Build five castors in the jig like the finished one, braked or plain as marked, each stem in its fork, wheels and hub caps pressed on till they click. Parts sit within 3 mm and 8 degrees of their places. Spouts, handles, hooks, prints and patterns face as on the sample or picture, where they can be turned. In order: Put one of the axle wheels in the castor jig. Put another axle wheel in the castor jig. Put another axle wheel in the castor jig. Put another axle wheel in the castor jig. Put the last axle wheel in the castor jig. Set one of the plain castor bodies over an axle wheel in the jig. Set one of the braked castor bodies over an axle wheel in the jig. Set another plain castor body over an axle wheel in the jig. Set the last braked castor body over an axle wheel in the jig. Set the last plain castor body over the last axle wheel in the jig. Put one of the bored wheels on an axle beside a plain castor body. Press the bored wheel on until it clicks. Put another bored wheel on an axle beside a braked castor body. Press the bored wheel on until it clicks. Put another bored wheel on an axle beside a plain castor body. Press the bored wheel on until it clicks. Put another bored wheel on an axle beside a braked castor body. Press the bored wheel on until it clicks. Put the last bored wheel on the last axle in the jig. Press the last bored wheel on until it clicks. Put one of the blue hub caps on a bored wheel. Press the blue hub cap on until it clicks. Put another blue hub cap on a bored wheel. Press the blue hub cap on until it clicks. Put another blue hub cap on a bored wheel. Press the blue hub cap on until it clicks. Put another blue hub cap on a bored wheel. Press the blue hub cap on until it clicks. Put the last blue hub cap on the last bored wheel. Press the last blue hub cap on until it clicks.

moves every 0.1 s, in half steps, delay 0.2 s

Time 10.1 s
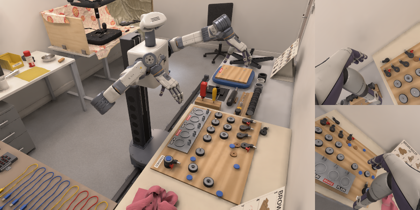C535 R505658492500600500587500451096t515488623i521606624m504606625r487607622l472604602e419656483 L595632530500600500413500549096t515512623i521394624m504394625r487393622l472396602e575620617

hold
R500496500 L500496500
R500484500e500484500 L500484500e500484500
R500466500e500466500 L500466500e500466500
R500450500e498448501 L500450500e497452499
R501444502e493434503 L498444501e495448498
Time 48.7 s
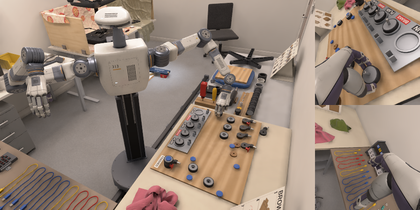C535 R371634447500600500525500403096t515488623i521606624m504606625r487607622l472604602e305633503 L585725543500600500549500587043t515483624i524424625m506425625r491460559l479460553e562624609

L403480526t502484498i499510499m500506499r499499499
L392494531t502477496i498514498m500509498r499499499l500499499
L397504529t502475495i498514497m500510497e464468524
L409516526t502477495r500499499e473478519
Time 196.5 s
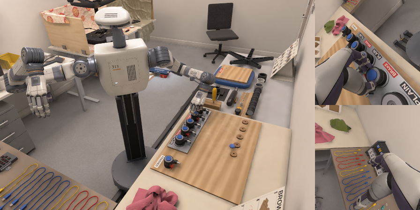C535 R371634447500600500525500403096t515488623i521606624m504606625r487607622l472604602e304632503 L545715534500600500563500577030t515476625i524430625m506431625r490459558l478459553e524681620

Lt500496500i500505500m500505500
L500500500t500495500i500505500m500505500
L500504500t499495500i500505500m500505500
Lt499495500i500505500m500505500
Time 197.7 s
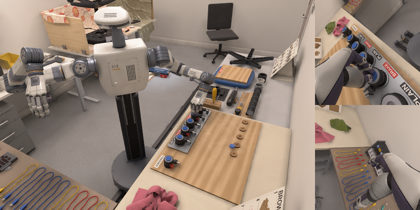C535 R370634447500600500525500403096t515488623i521606624m504606625r487607622l472604602e305632503 L545716534501600499564501577000t514459624i524446625m506449625r490460566l479461560e523681620

Lr500500497l501499497
L510540505
Lr500500497l500500498
L510538505r500500497l500500498
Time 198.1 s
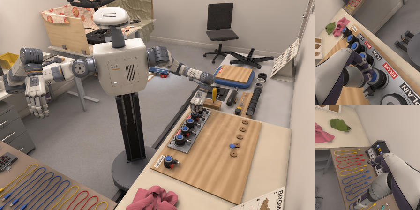C535 R369634447501600500525500403096t515488623i521606624m504606625r487607622l472604602e305633503 L545716534500600498564501577000t514456624i523448625m506450624r490460562l479461556e523682620

L510530503
L507520502
L507510502r500499498l500499498
L506500500502498499500r500499499
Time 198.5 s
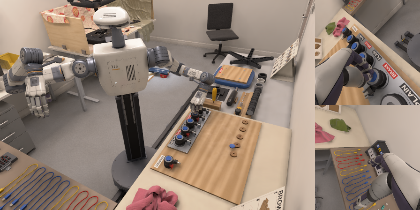C535 R369634447500600500525500403096t515488623i521606624m504606625r487607622l472604602e305633503 L545716534500600499564501577000t515456624i523448625m506450624r490460558l479460553e523682620

L507484495501492497500t502492496i500502498m500500498r500500501l500500501
L511470485501488497500t501510500i501488501m501487500r500501506l501501505
L530474454500482496500t500522501i501483501m501483500r500501505l500501504
L552490422500478496500t500523501i501483500m500481501
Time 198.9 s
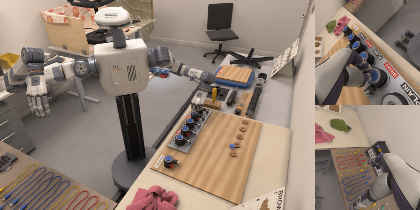C535 R371634447500600500525500403096t515488623i521606624m504606625r487607622l472604602e304632503 L546714534500600500561500579000t515455623i523447625m506448624r491460558l479460553e524682620

L567506401499476496500i500489500m500488501r500500502l500500502e574520429
L570514398499478496500t500506500e571518423
L570518398499478496500r500500502
L570518398500478496500r499500502l500500502
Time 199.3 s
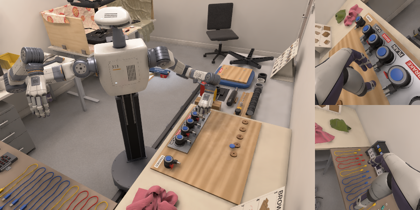C535 R371634447500600500525500403096t515488623i521606624m504606625r487607622l472604602e304632503 L556712519503600500549499587034t515478624i524429625m506428625r491460563l479461557e535683611

L568516399500476496500
L570518396499476496500
L570518398498478494500r500499501l500500501
L570518398498478494500
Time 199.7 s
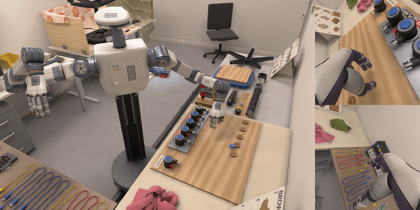C535 R370634447500600500525500403096t515488623i521606624m504606625r487607622l472604602e304632504 L569716499505600502536497593036t515479624i524428626m506428625r490460565l479461559e548685595

L566516404498478494500
L557514414499480496500e522504417
L542512437499486496500
L527508458499492498500
